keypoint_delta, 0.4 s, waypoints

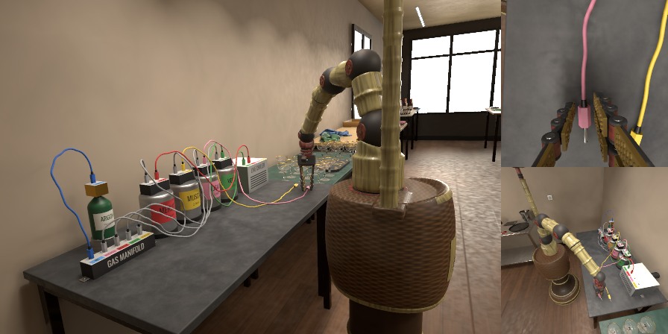R 274 484 1688, -1 100 1, -95 -1 30, 28. Base. Camera 1265, -1 21 98, 100 6 0

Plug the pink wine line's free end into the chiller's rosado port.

R500501500473499508526499491
